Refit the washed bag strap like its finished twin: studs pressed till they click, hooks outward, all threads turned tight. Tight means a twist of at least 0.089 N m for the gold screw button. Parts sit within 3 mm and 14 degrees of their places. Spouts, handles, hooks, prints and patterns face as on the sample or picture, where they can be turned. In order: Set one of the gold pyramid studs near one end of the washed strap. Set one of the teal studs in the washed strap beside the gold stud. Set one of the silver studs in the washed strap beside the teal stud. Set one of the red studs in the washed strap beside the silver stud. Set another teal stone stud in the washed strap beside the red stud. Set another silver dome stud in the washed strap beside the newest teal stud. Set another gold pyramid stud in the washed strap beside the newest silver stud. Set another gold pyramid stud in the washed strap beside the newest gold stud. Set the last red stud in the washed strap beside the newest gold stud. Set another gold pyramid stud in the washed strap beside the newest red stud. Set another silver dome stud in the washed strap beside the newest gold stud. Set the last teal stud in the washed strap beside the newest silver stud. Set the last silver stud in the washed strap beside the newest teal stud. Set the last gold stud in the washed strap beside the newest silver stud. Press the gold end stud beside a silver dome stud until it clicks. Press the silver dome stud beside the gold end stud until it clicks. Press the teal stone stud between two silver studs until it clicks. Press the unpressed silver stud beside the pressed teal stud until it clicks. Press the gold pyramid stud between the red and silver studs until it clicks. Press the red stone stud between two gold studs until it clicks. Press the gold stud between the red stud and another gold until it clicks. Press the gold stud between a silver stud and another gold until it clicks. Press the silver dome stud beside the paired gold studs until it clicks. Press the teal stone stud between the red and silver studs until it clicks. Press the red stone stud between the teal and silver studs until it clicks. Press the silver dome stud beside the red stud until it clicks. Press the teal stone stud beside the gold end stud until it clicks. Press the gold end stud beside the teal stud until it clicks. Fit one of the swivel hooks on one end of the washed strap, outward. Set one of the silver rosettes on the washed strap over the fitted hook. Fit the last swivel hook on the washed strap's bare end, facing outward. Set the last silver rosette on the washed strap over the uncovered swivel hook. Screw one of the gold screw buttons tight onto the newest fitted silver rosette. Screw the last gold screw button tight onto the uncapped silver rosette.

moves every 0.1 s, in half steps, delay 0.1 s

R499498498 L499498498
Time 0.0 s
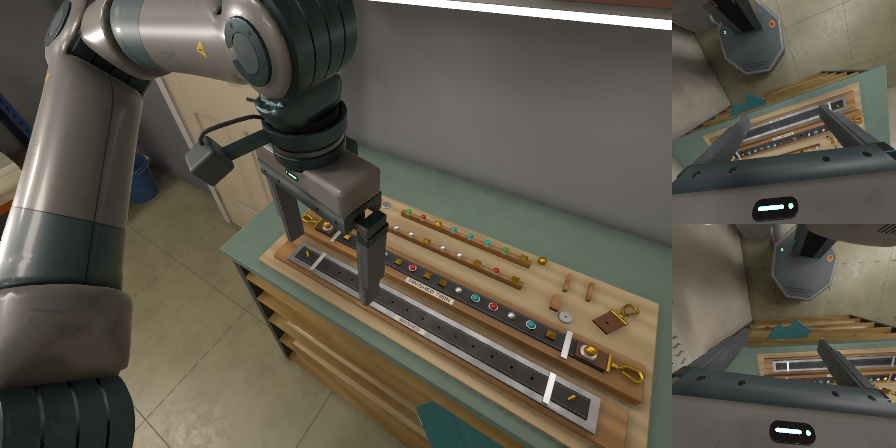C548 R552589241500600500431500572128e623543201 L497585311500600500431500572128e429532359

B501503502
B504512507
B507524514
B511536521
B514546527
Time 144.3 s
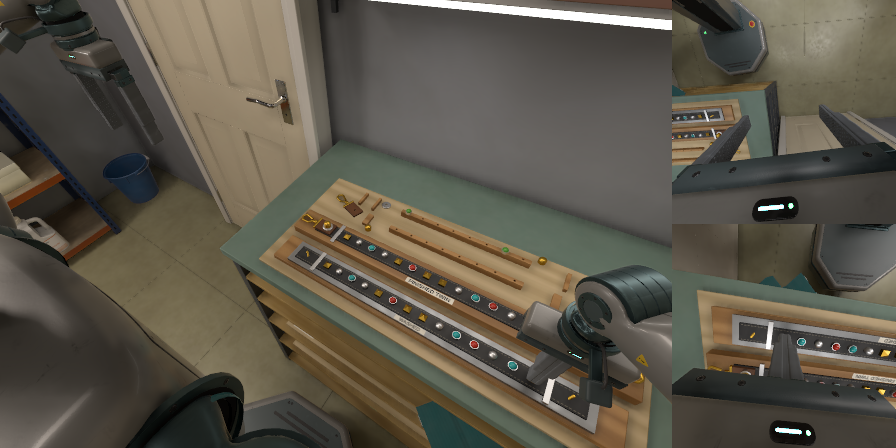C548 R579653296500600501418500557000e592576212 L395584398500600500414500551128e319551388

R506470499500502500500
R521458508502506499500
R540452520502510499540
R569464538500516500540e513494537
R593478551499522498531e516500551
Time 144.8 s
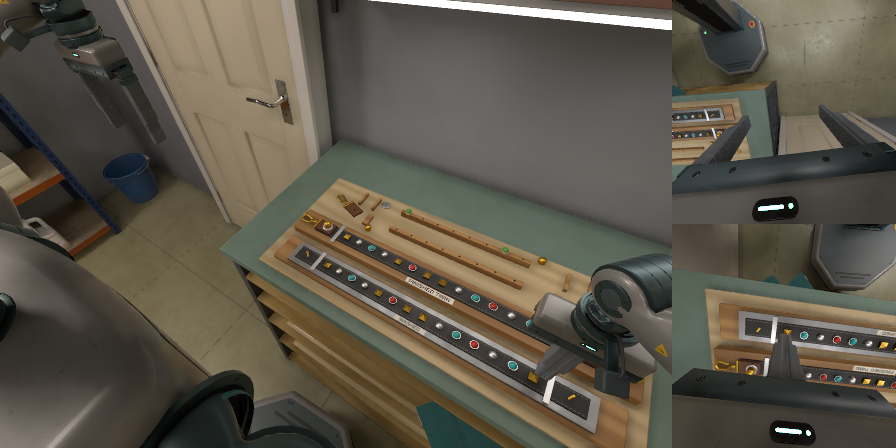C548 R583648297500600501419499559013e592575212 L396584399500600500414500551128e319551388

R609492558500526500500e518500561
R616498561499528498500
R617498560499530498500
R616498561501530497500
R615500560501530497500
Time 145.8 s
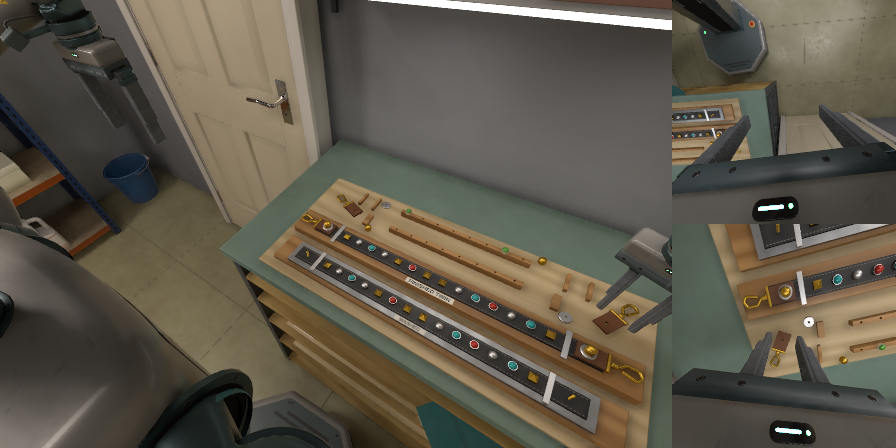C548 R626649320499600500448500585044e597579241 L396584399500600500414500551128e319551388

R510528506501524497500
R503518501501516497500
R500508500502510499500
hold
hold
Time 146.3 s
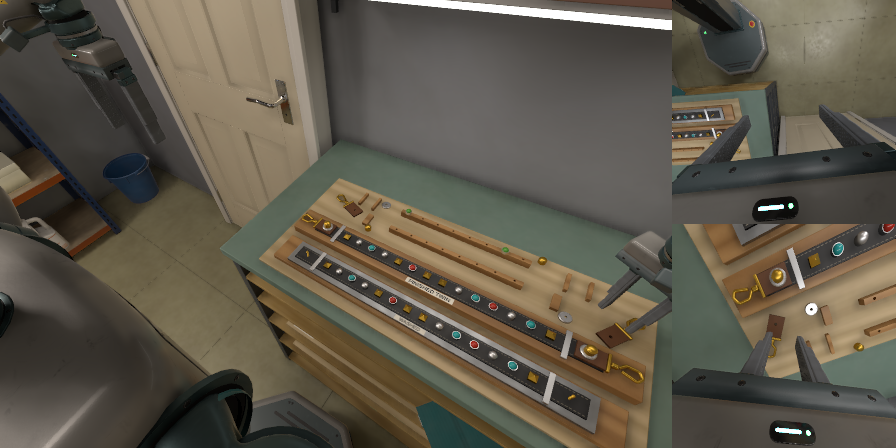C548 R628654322500600500460500592044e597580242 L396584399500600500414500551128e319551388

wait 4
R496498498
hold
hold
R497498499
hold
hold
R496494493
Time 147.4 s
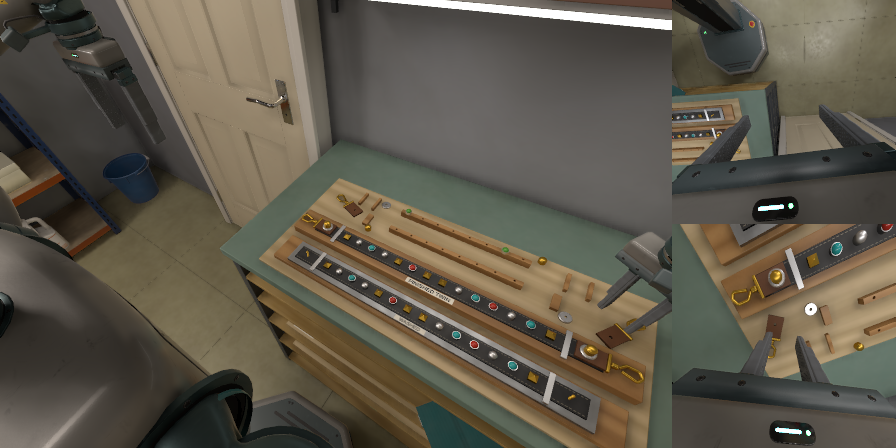C548 R628654322500600500461500592044e597580242 L396584399500600500414500551128e319551388

R495490487
R491488477
R490492471500502500500
R488496468500504500500
R490500468500506500500
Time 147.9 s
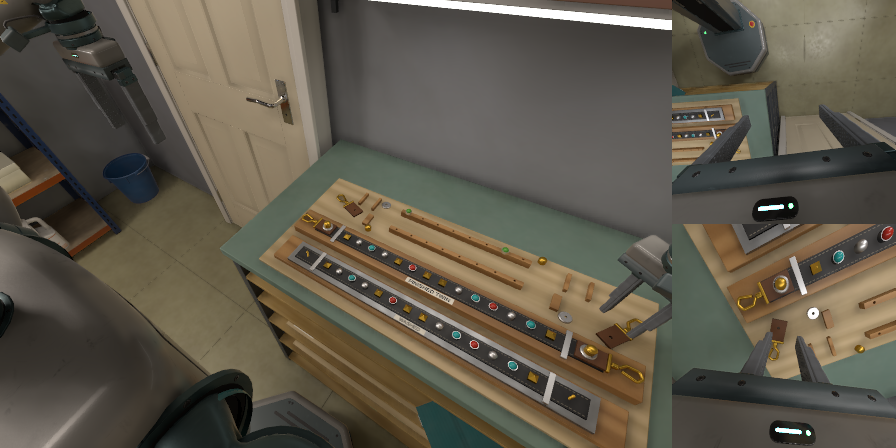C548 R626653318500600500461500592044e597580239 L396584399500600500414500551128e319551388

R491504477
R495504487
R496504493500502500500
hold
hold
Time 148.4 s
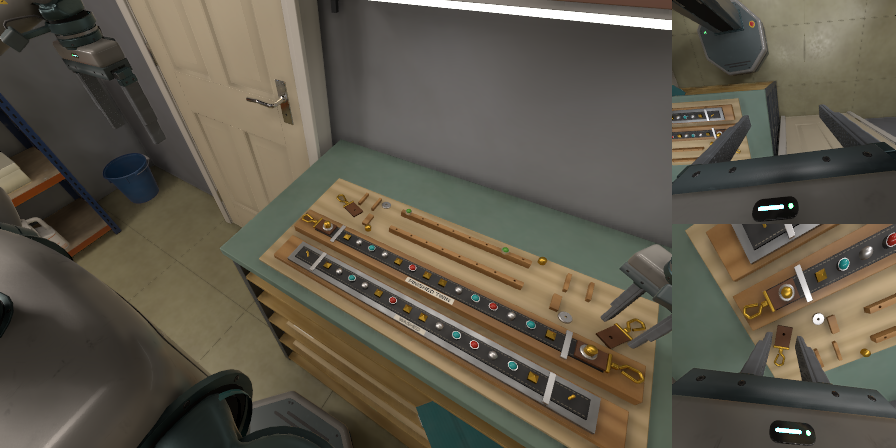C548 R625654315500600500464500593044e597580234 L396584399500600500414500551128e319551388

R499498498
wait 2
R505514501
R511530503500502500500
R511538503500504500500
R507536500
R503528498500504500500
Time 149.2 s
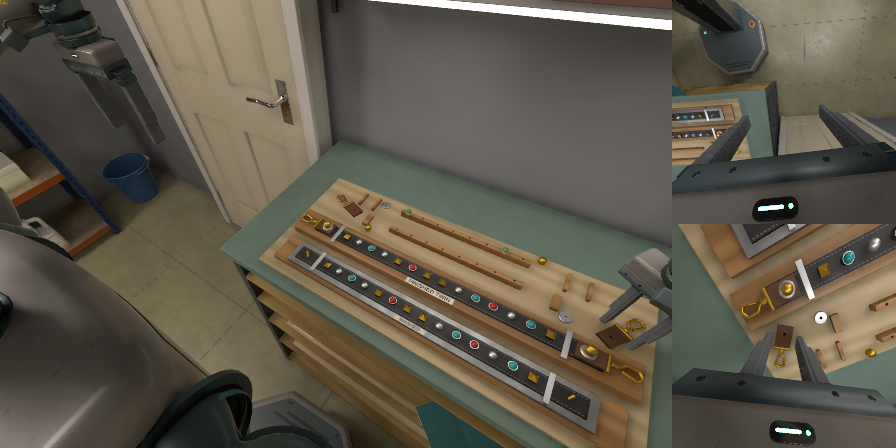C548 R627657315500600500465500594044e597581236 L396584399500600500414500551128e319551388

R501520497500504500500
R500514500
hold
R497504499
hold
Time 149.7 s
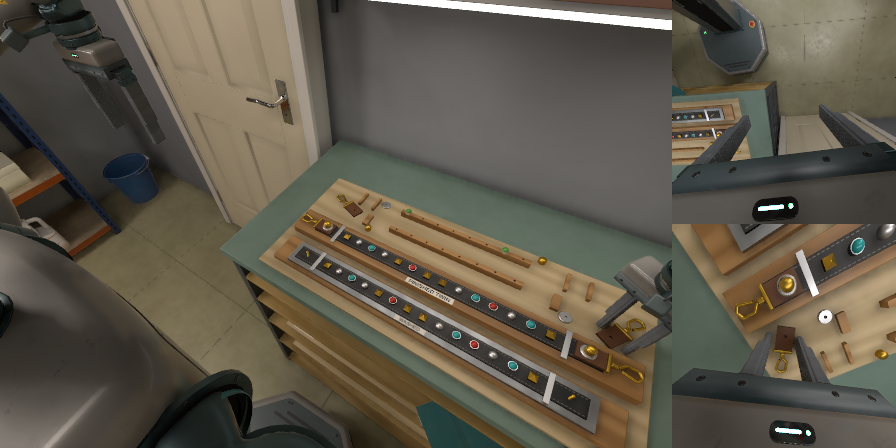C548 R627662315500600500467500594044e597583236 L396584399500600500414500551128e319551388

R497498499499500498460
R499498498499500498460
R499498498500500500468
hold
hold
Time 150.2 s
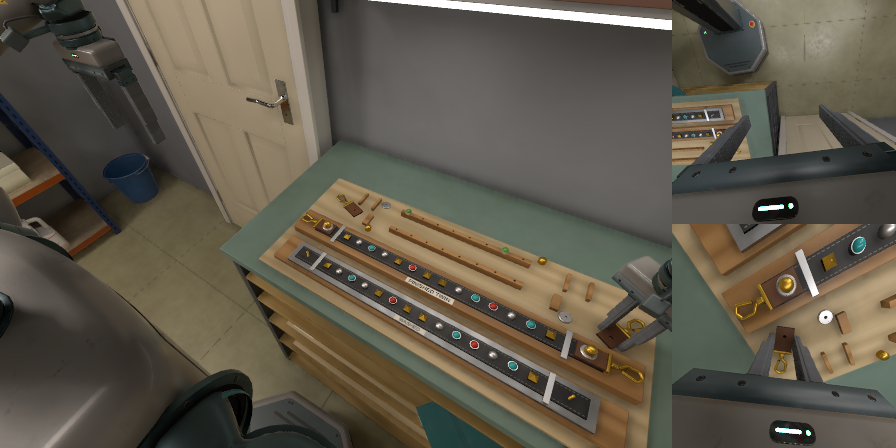C548 R627662315500600500467500594032e597583237 L396584399500600500414500551128e319551388

hold
R497490499
R497480499500502500500
R497460499500508500500
R498442497500516500500
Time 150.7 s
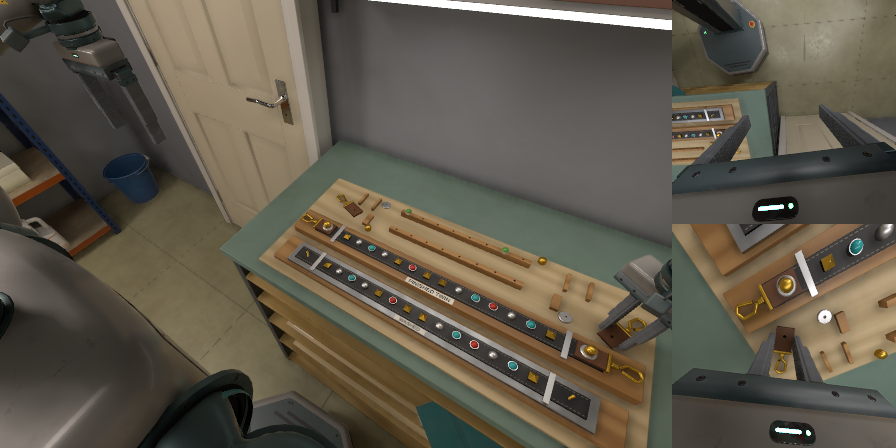C548 R627660315500600500468500595032e597582236 L396584399500600500414500551128e319551388

R493418492500528500500
R484402484500538500500e500464481
R461402465500544500500
R438416444500548500500
R414446423500548500500
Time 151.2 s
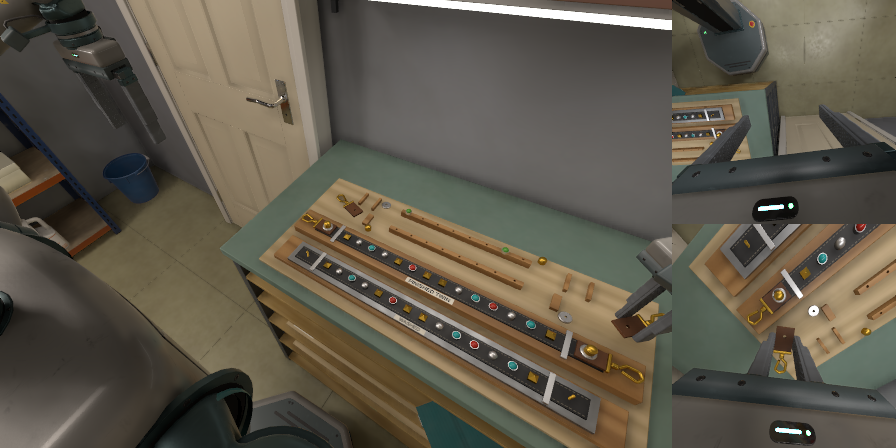C548 R622643311501600500493500600032e596576229 L396584399500600500414500551128e319551388

R403472411498548501500
R397490405499548503500
R401498408499548503500
R409500417499550503500
R421500430499550503500
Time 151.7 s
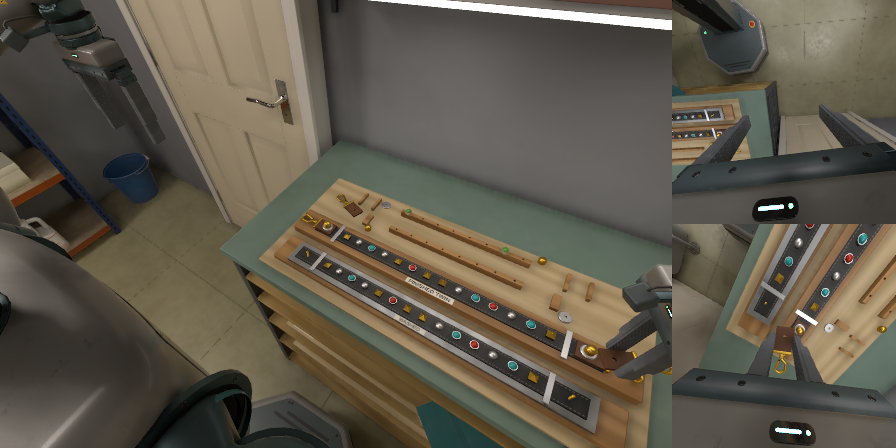C548 R604640293501600500526500596032e591573209 L396584399500600500414500551128e319551388

R440500447499550503500
R456502461501546502500
R474504476500538500500
R485504486500528500500
R494504494
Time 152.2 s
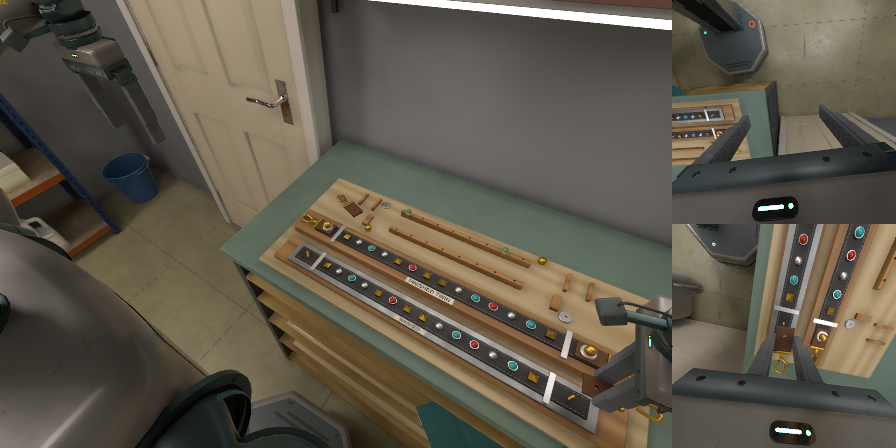C548 R595640286500600500553500585032e588571201 L396584399500600500414500551128e319551388

hold
hold
R499498498
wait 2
R492518502
R487538505500502500500
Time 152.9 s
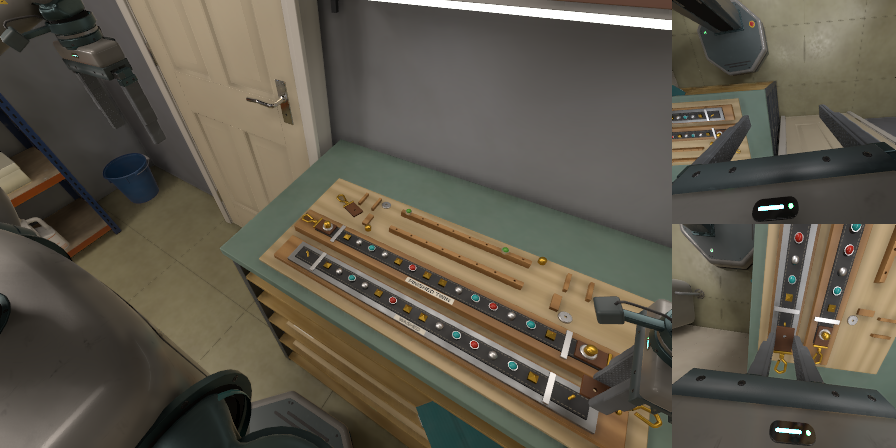C548 R595641285500600500557500582032e588571201 L396584399500600500414500551128e319551388

R486550504
R489546502
R494536501
R496528500
R497518499
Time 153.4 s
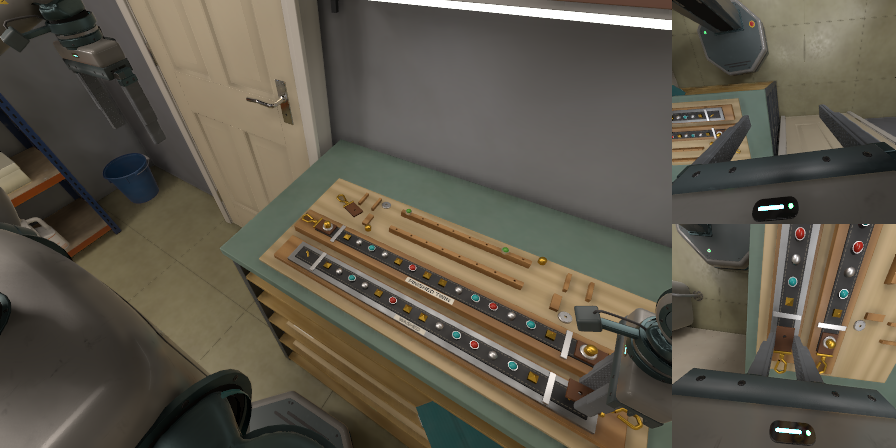C548 R593650286500600500557500582032e588573202 L396584399500600500414500551128e319551388

R499514498
R499510498
R499508498
hold
hold
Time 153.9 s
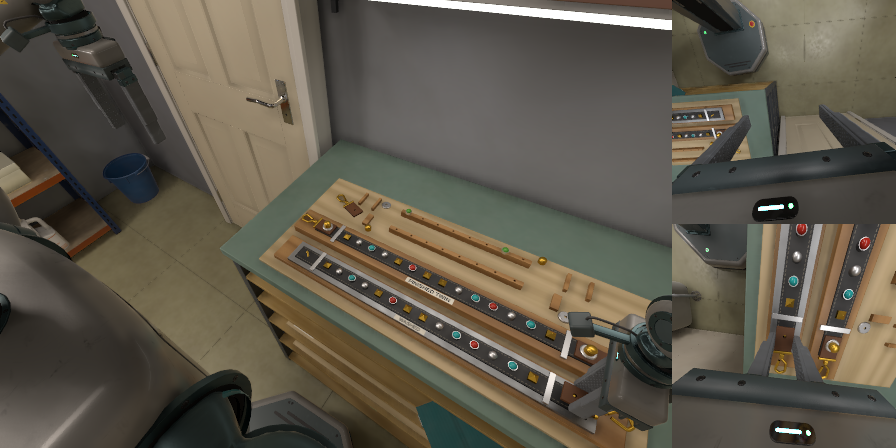C548 R593652286500600500557500582032e588573202 L396584399500600500414500551128e319551388

hold
R499506498
R499514498
R499518498
R497516499500500500510
R497510499500500500507
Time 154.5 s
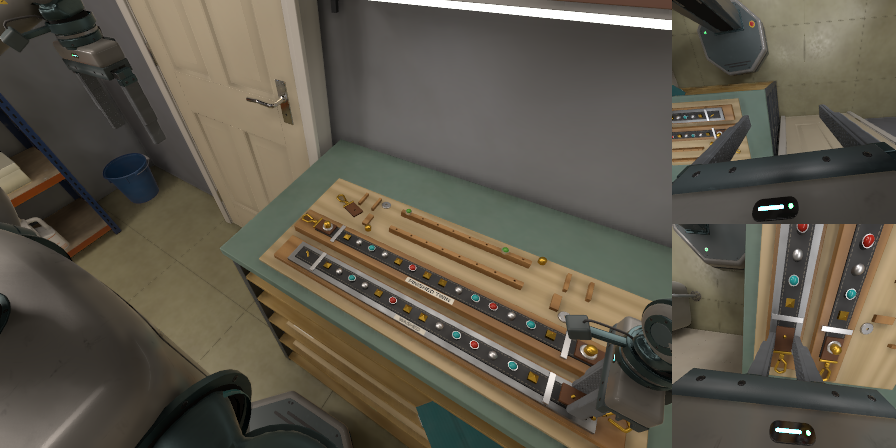C548 R593655286500600500557500582033e588573202 L396584399500600500414500551128e319551388

R499504498
hold
hold
hold
R499484498
R498468501500500500496
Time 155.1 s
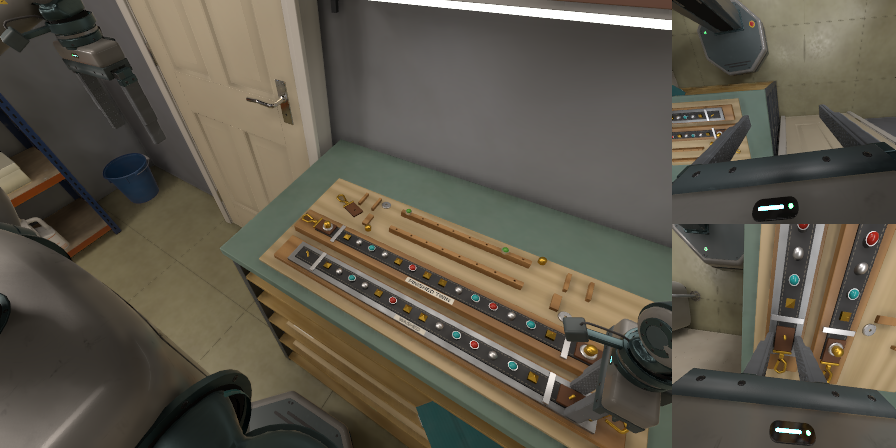C548 R593656286500600500557500582039e588574203 L396584399500600500414500551128e319551388

R504448514
R513440534
R528448567
R540464595e536512595
R548482616e539512616
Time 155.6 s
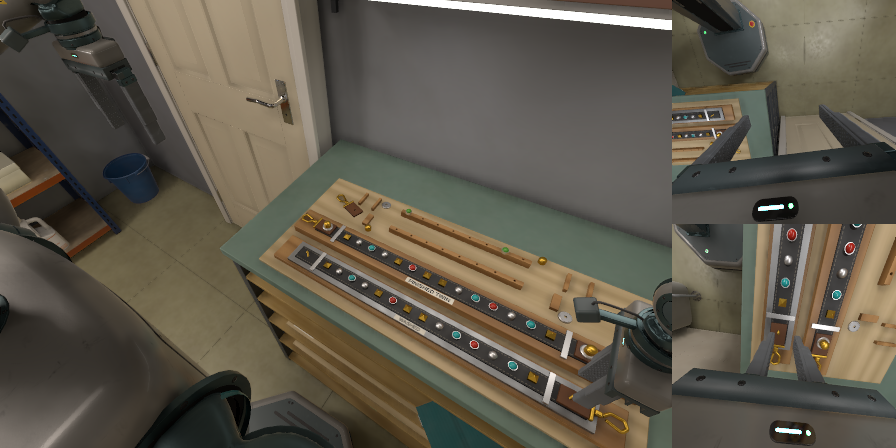C548 R595648291500600500557500582035e590574206 L396584398500600500414500551128e319551388

R550492624e535512626
R552498623
R549502617
R541516599
R533530578
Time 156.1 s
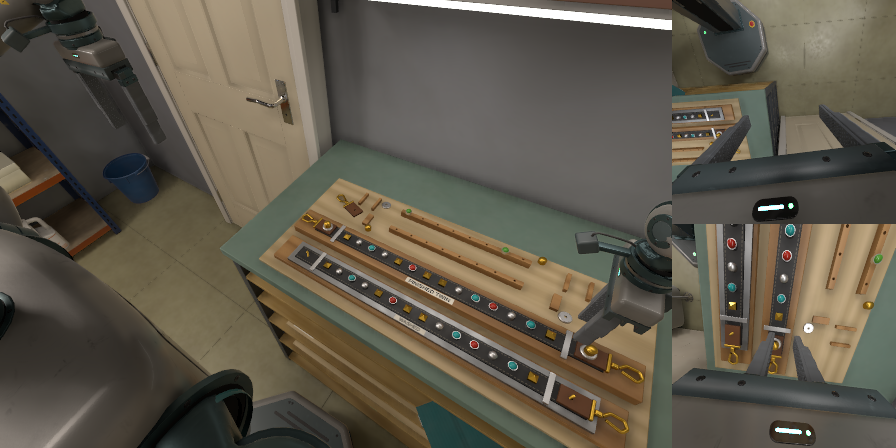C548 R606646317499600499557501582035e597577235 L396584399500600500414500551128e319551388

R520538549
R511536526
R503526510
R501516502
hold
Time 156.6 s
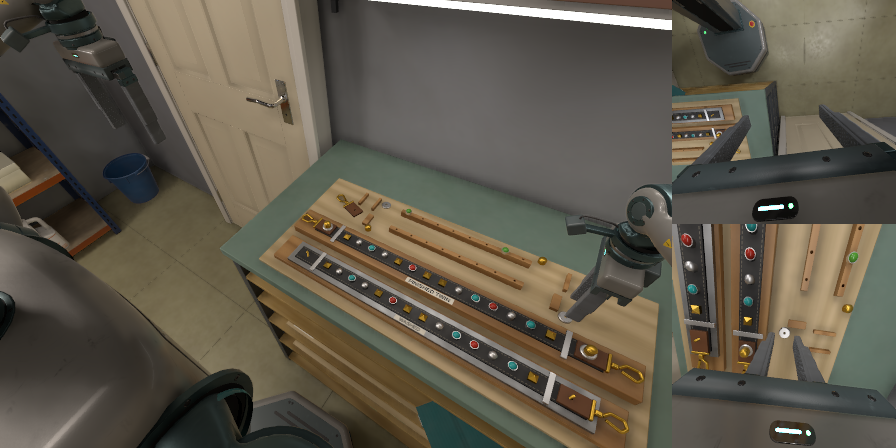C548 R610653326499600499557501582035e597580242 L396584399500600500414500551128e319551388

R499502498
R499500498
hold
hold
R499498498502534499500
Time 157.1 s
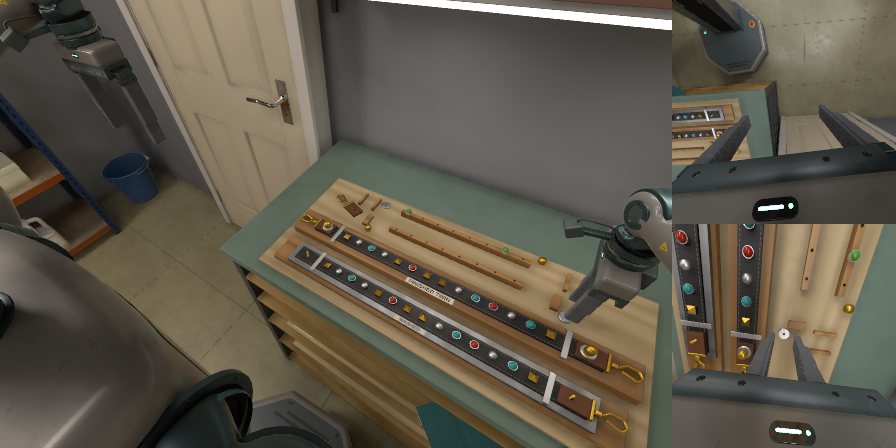C548 R610654326500600500557500582035e597580242 L396584399500600500414500551128e319551388

R499498498502570499500
R499498498500598500500
R499498498500608500500
R499498498500610500500
R499502498500606500500
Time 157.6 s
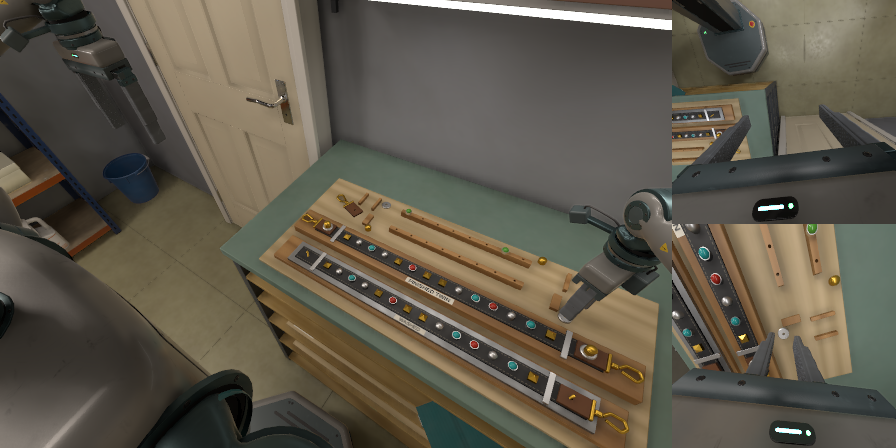C548 R610654326500600500594500535035e597581242 L396584399500600500414500551128e319551388

R496516498500576500500
R496530498500542500500e500506507
R498536497
R498536497
R498528497
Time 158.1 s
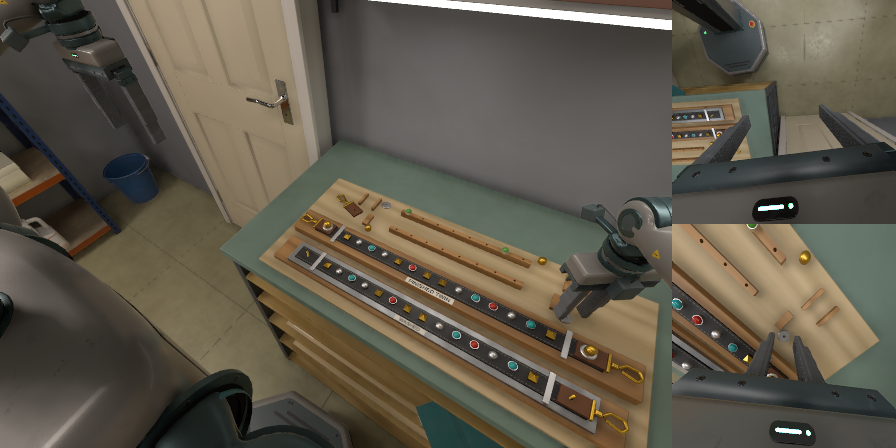C548 R610658326500600500600500503035e597582242 L396584399500600500414500551128e319551388

R499522498
R499514498
R499508498
hold
hold
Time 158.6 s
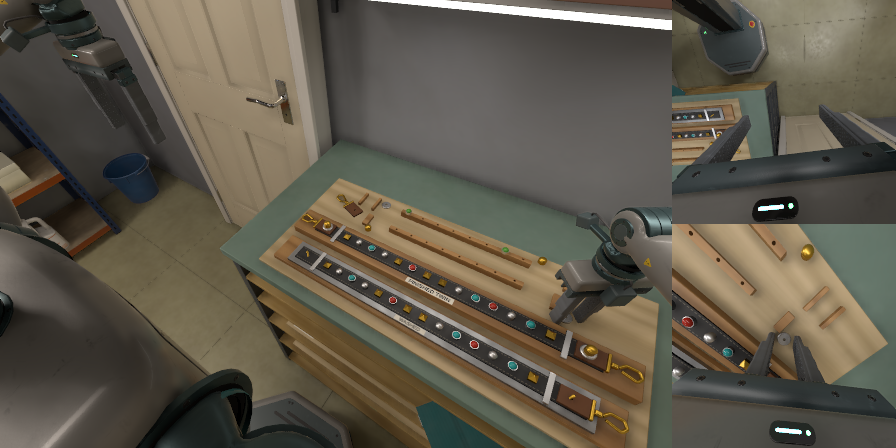C548 R610662326500600500600500503035e597584242 L396584399500600500414500551128e319551388

R499498498500500500465
hold
hold
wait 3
R499490498
R499482498
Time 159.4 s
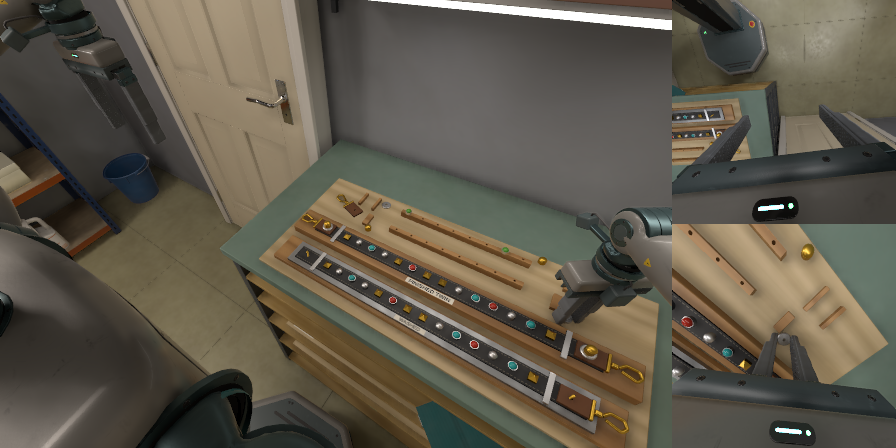C548 R610662326500600500600500503024e597584242 L396584399500600500414500551128e319551388

R499464498502494499500
R498446497502484499500
R497422490500472500500
R489408478500462500500
R478412451498456501500
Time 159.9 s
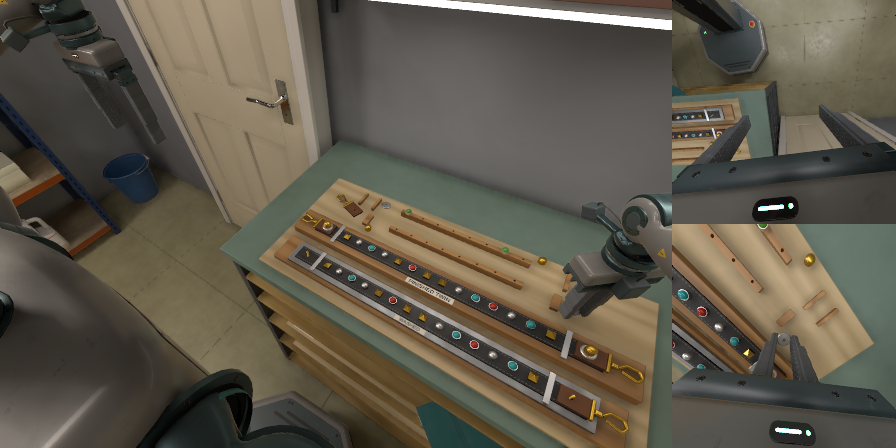C548 R609651325500600500599500515024e597580240 L396584399500600500414500551128e319551388

R465428421498452501500
R456452396500452500500
R451476383500452500500
R450492376498452501500
R450498381498452501500
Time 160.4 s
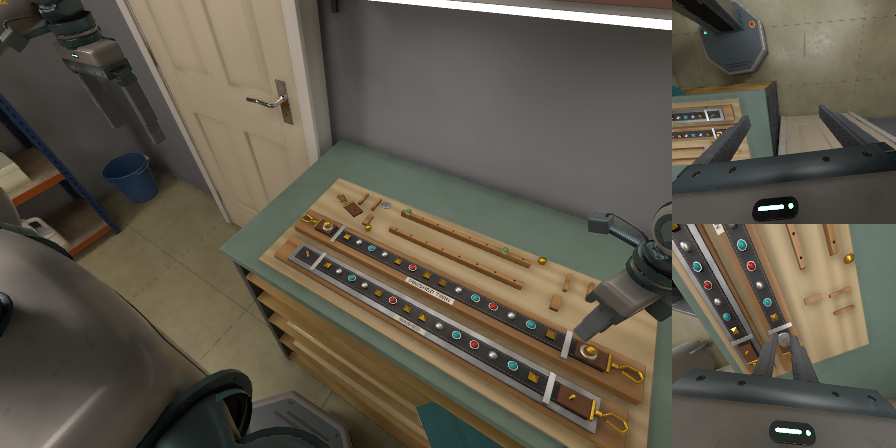C548 R601642305501600501588499547024e594575220 L396584398500600500414500551128e319551388

R455500394499450503500
R460500410499450503500
R470500430499452503500
R478502451498454501500
R487502470498462501500
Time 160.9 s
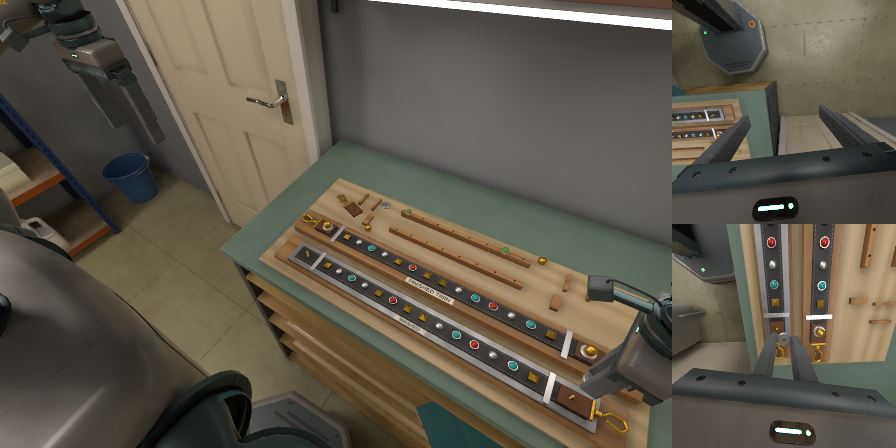C548 R594642288500600500567500574024e588572203 L396584398500600500414500551128e319551388

R493504484500472500500
R496502493500484500500
hold
hold
hold
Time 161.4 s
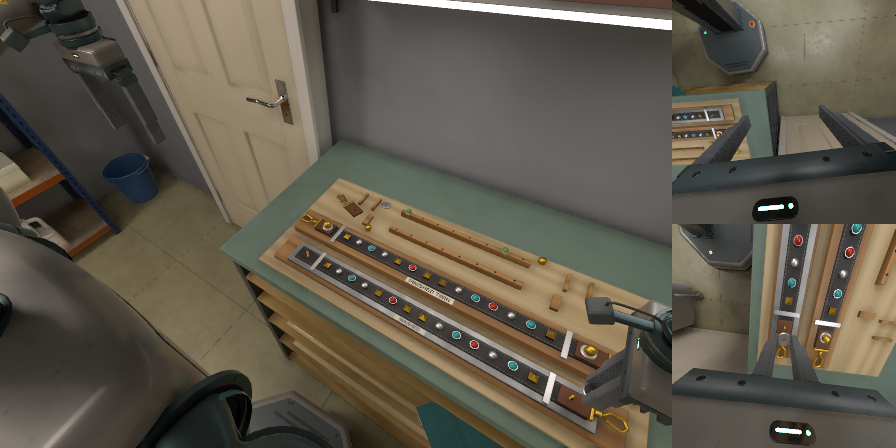C548 R593642286500600500557500582024e588572201 L396584399500600500414500551128e319551388

hold
R492516502
R487534505
R487542505
R491538505
R497528502
R498520501
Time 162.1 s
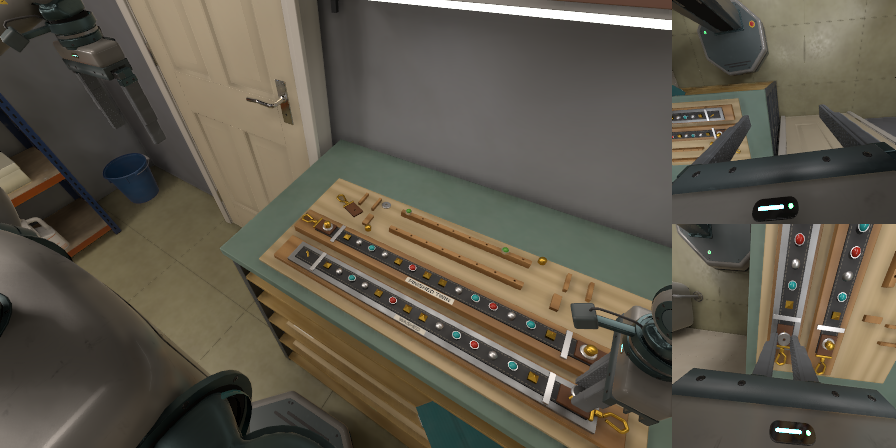C548 R592649287500600500557500582024e588573202 L396584399500600500414500551128e319551388

R499514498
R499512498
R499510498
R499508498
R499506498
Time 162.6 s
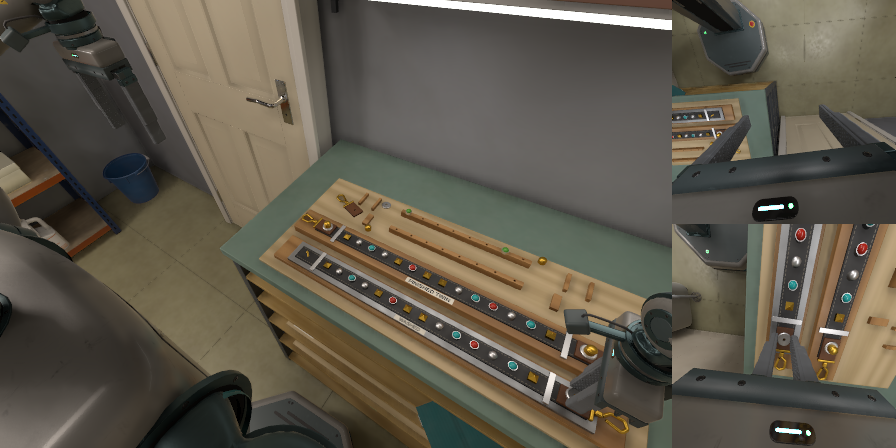C548 R592652287500600500557500582024e588573203 L396584399500600500414500551128e319551388

hold
hold
hold
R499502498
R499506498
R499508498
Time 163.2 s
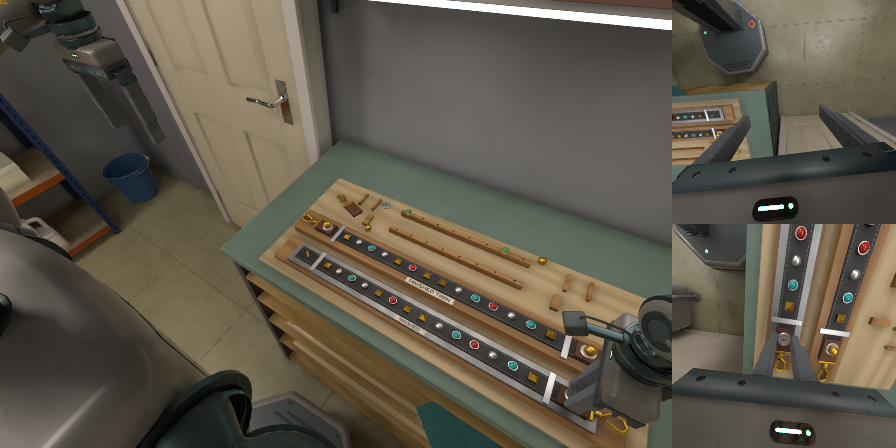C548 R592653287500600500557500582024e588573203 L396584399500600500414500551128e319551388

R499508498500498500510
R499504498500498500507
hold
hold
hold
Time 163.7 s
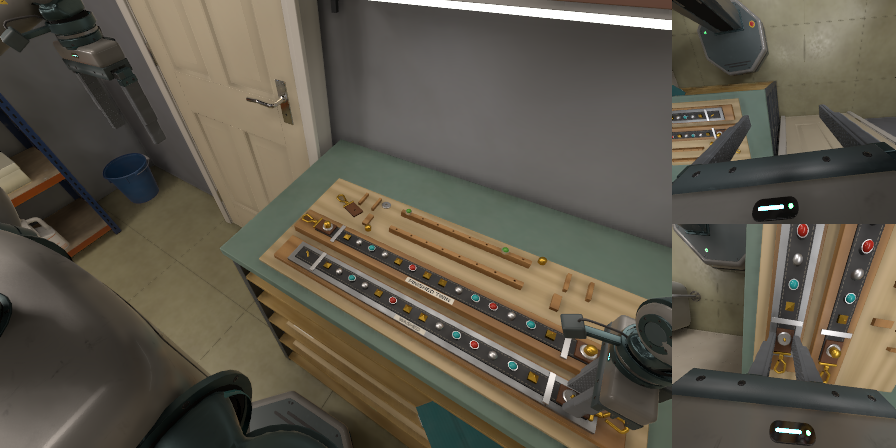C548 R592655287500600500557500582031e589574203 L396584399500600500414500551128e319551388

hold
R497484499
R497470502500502500512
R487452517
R472446535
R451456566500504500500e528508567
R433474591500506500500e535512602
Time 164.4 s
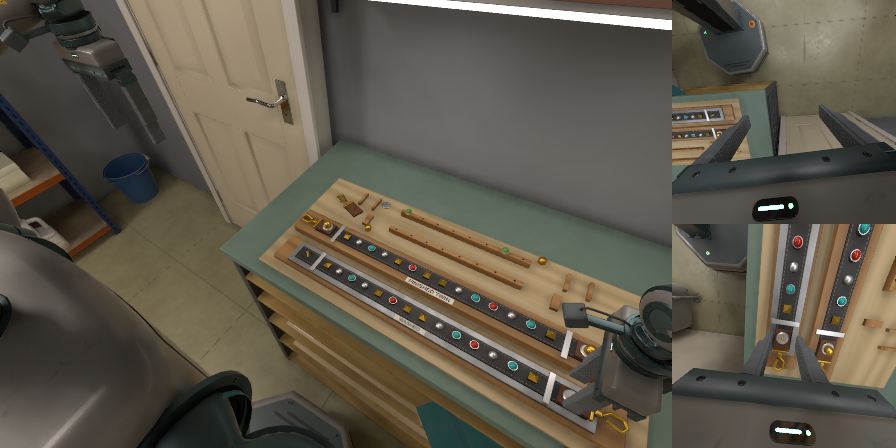C548 R590649289500600500557500582043e589573204 L396584398500600500414500551128e319551388

R423488609500508500500
R419494614500508500500
R417496615500508500500
R417498615500506500500
R417498615500506500500
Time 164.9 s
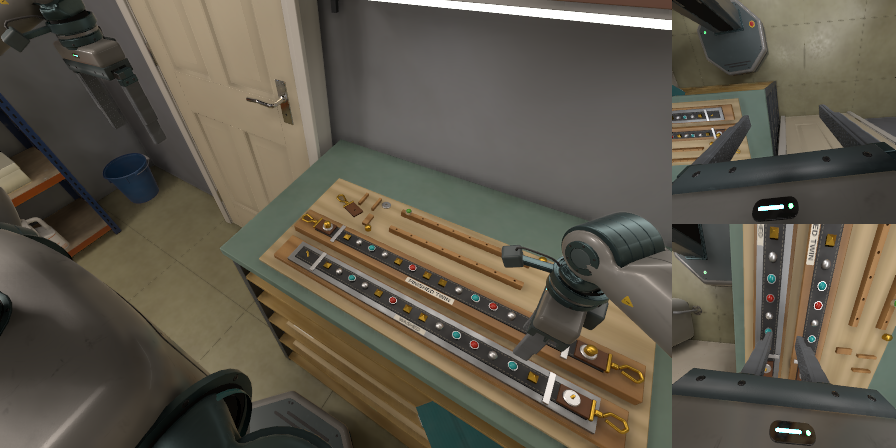C548 R576646310500600500561500579043e596577227 L396584399500600500414500551128e319551388

R417498615502508499500e504518651
R417498615502508499500e497510651
R415498616502508499500
R417498615501508502500
R417498615501508502500
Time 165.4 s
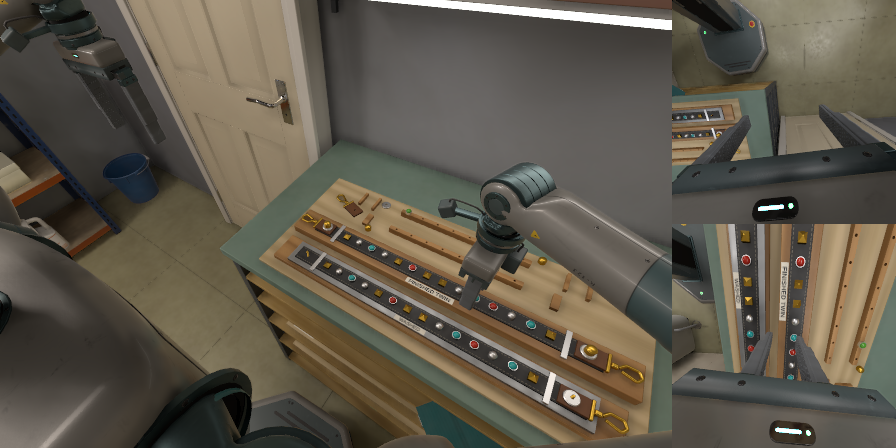C548 R557646336501600499566500575043e596581264 L395584399500600500414500551128e319551388

R417498615
R417498615502506499500
R417498615502506499500
R417498615502508499500
R419498614503508501500
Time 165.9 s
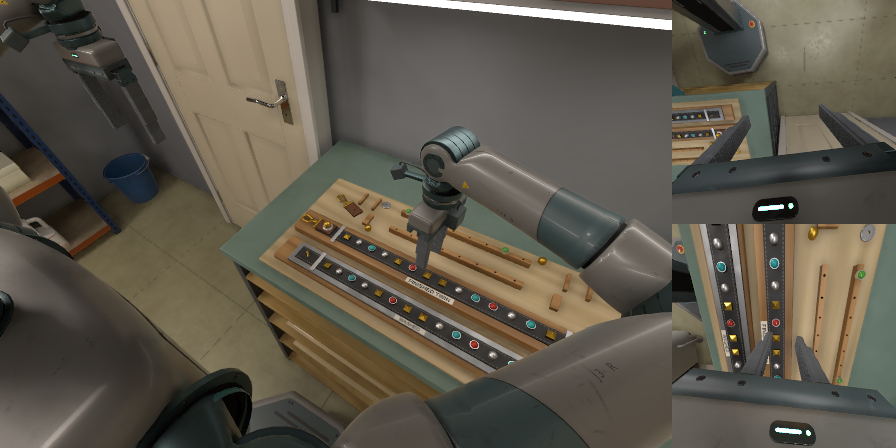C548 R542645357500600499569500572043e589583287 L395584399500600500414500551128e319551388

R419498614503508501500
R419498614503508501500
R419498614502508499500
R419498614502508499500
R419498614502506499500
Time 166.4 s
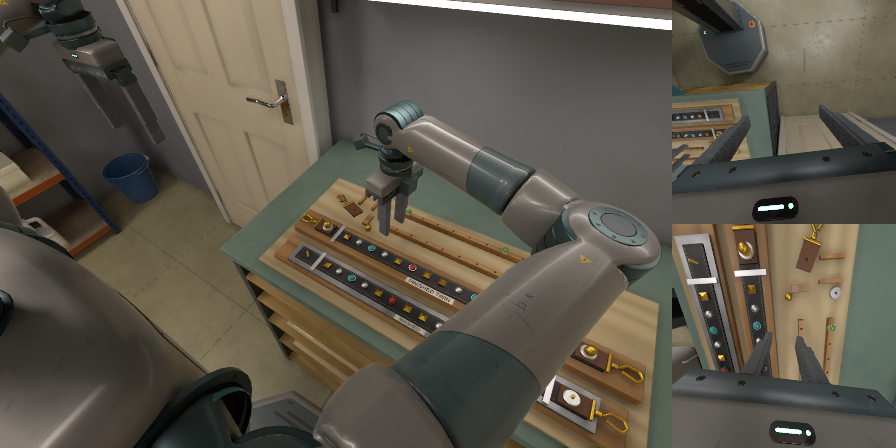C548 R525646381500600499573501568043e575584312 L395584399500600500414500551128e319551388

R422500612503506501500
R425504605503506501500
R437518589503508501500
R450530569502508499500
R470538543502508499500
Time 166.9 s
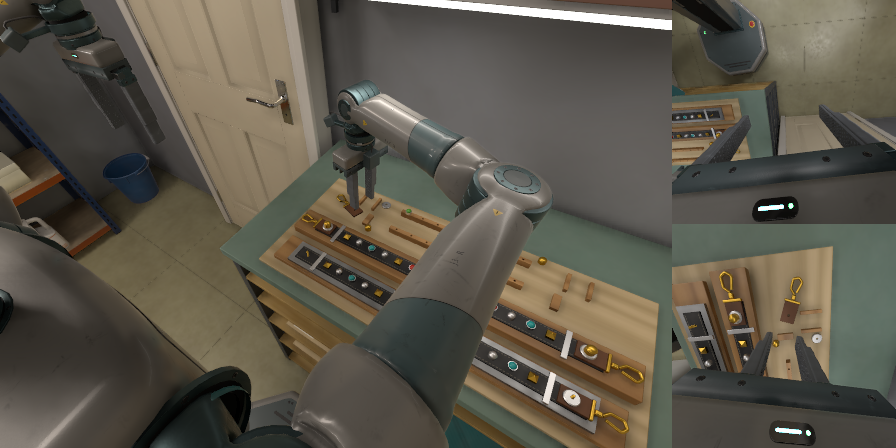C548 R509646403500600499576501565043e555583332 L395584399500600500414500551128e319551388

R486536523502506499500
R495526508503506501500
R498516501503504501500
hold
hold
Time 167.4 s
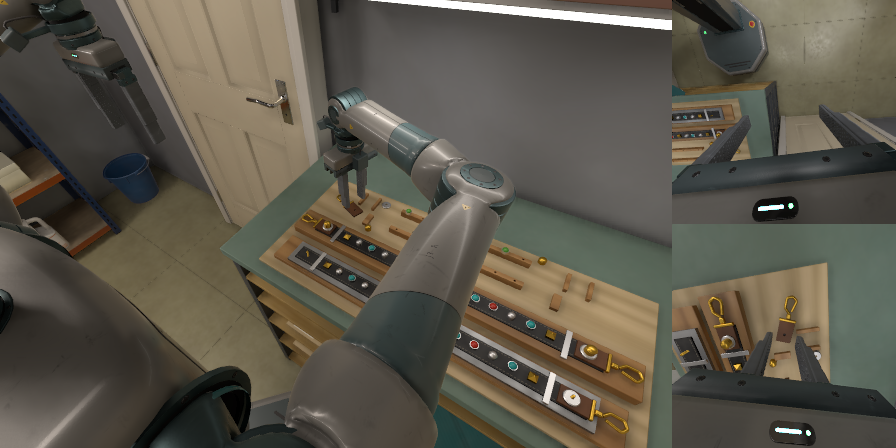C548 R505653409500600500579500561043e548586336 L395584399500600500414500551128e319551388

R501500497
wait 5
R502498496
hold
hold
hold
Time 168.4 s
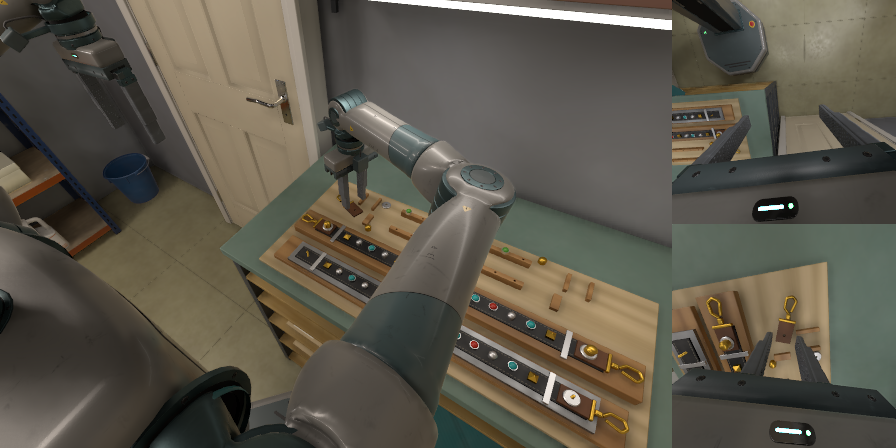C548 R505654409500600500580500561043e548587335 L395584399500600500414500551128e319551388

hold
R506514490500502500500
R510530485500504500500
R511538484500506500500
R509536488500506500500
R505528492500506500500
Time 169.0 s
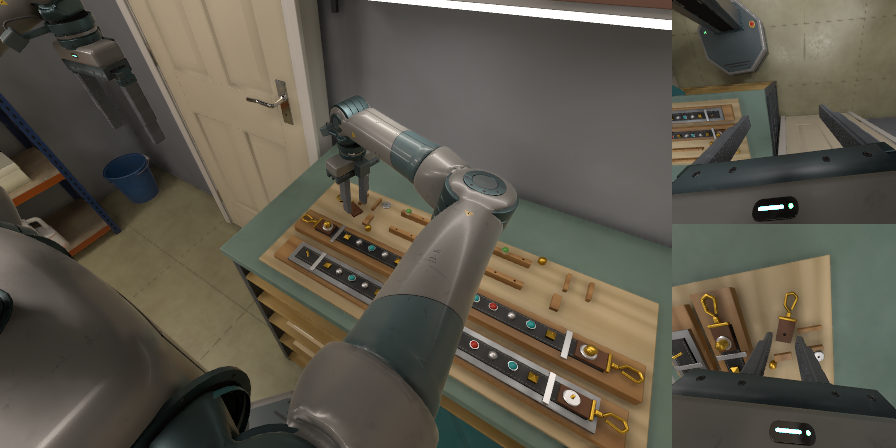C548 R507658408500600500581500559043e550590334 L395584399500600500414500551128e319551388

R501522495500506500500
R501514497
R501508497
hold
hold
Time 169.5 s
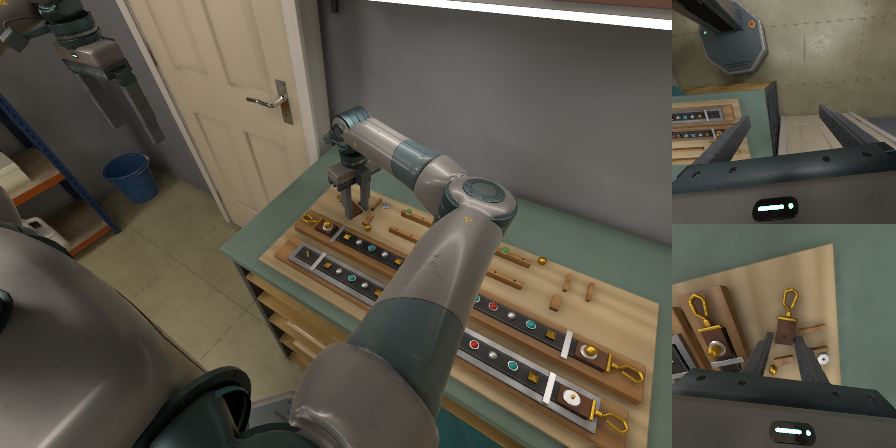C548 R507662407500600500583500556043e550592334 L395584399500600500414500551128e319551388

R501498497500500500460
R501498497500500500460
R501498497500500500468
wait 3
R501490497
R501480497
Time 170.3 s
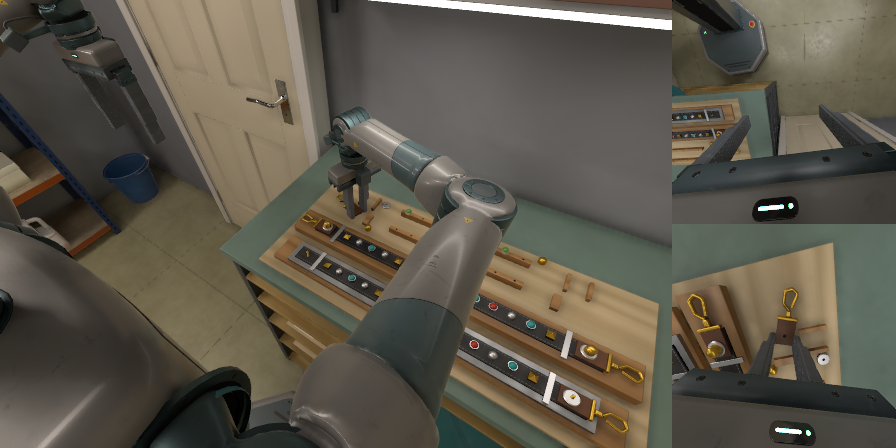C548 R507662407500600500583500556032e550592334 L395584399500600500414500551128e319551388

R501460497502498499500
R500444496502494499500
R497420490500490500500
R489406481498486501500
R475402459498482501500
